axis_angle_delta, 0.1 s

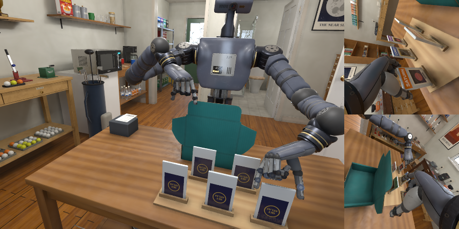R 515 -118 282, 4 8 -100, 49 87 9, 70, tips 15 -11 123, 15 104 124, 6 44 75, -10 40 66, -22 39 60. L 734 194 134, 50 -2 -86, 4 100 0, 60, tips 15 5 125, 15 -97 125, 6 -43 74, -10 -40 66, -22 -39 60. Base. Camera 1193 31 477, -90 -26 -35, -28 96 3

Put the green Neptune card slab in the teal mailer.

right position: 3.0 3.5 -2.5; rotation: -0.21 0.10 0.97 8.7; gripper: 7.0; thumb: 0.0 -0.1 0.0; index: 0.0 0.0 0.0; middle: 0.0 0.0 0.0; ring: 0.0 0.0 0.0; little: 0.1 0.0 0.0
left position: -0.1 0.0 -0.1; gripper: 3.7; thumb: 0.0 -1.1 0.0; index: 0.0 1.2 0.0; middle: 0.0 0.0 0.0; ring: 0.0 0.0 0.0; little: 0.1 0.0 0.0
base: 0.0 0.0 0.0
